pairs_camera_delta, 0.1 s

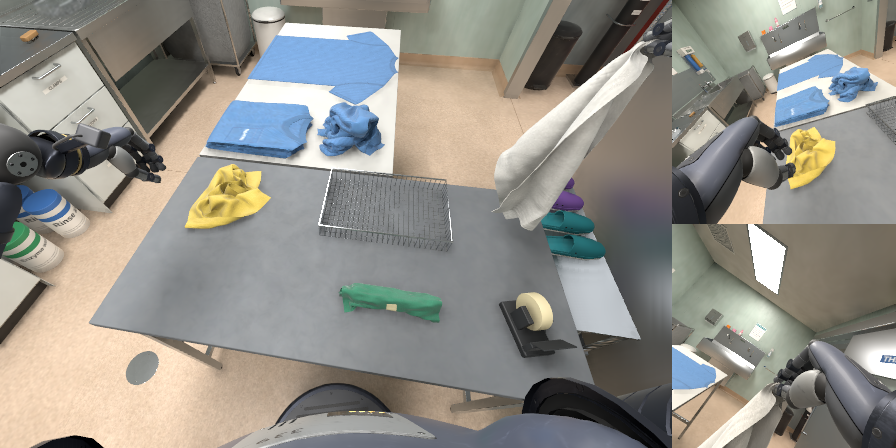R 447 -258 392, -2 -33 94, 1 -95 -33, 0, tips 14 38 125, 21 50 126, 2 49 126, -13 47 122, -27 49 109. L -351 -102 550, 24 39 89, 10 90 -43, 12, tips 15 -34 124, 21 -60 126, 4 -60 125, -13 -61 121, -27 -63 109. Base. Head -6 54. Camera 1527, 0 -58 -81

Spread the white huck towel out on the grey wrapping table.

R: position x=+0 y=-1 z=-3 rotation rx=+0.0 ry=+0.0 rz=+0.0 grip=+1 thumb thumb_x=+5 thumb_y=+36 thumb_z=-19 index index_x=-3 index_y=-21 index_z=-10 middle middle_x=+3 middle_y=-10 middle_z=-5 ring ring_x=+0 ring_y=+1 ring_z=+0 little little_x=+0 little_y=+0 little_z=+0 | L: position x=+0 y=-1 z=-2 rotation rx=+0.0 ry=-0.1 rz=-0.1 grip=+1 thumb thumb_x=+0 thumb_y=+1 thumb_z=+0 index index_x=+0 index_y=+0 index_z=+0 middle middle_x=+0 middle_y=+0 middle_z=+0 ring ring_x=+0 ring_y=-1 ring_z=+0 little little_x=+0 little_y=+0 little_z=+0 | base forward=+0 left=+0 turn_left=+0.0 | head pan=-0.2 tilt=+0.0
